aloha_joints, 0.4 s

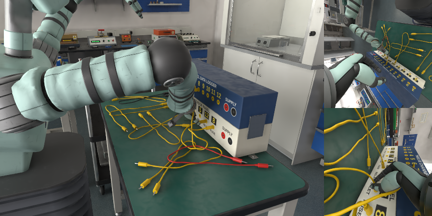R joints 114 44 -116 97 27 -19 51, 615 -15 56, 62 -4 -78, 12 99 5, 0, tips 12 30 104, 14 45 106, 6 37 56. L joints 151 83 -94 98 154 -96 -27, 469 219 432, 55 27 -79, 0 95 32, 8, tips 12 -25 104, 13 -54 105, 6 -37 63. Torso joints 177. Base. Camera 218 -733 458, 31 87 -39, 94 -34 -1
[2.636, 1.456, -1.647, 1.714, 2.693, -1.680, -0.464, 0.10, 0.012, -0.025, 0.104, 0.013, -0.054, 0.105, 0.006, -0.037, 0.063, 1.993, 0.772, -2.021, 1.694, 0.476, -0.338, 0.886, 0.00, 0.012, 0.030, 0.104, 0.014, 0.045, 0.106, 0.006, 0.037, 0.056, 0.177, 0.000, 0.000, 0.000]

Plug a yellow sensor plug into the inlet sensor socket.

[2.633, 1.455, -1.648, 1.711, 2.693, -1.679, -0.467, 0.10, 0.012, -0.024, 0.105, 0.013, -0.054, 0.105, 0.005, -0.037, 0.062, 1.960, 0.765, -1.989, 1.686, 0.458, -0.395, 0.896, 0.00, 0.013, 0.036, 0.103, 0.015, 0.038, 0.104, 0.006, 0.038, 0.056, 0.177, 0.000, 0.000, 0.000]
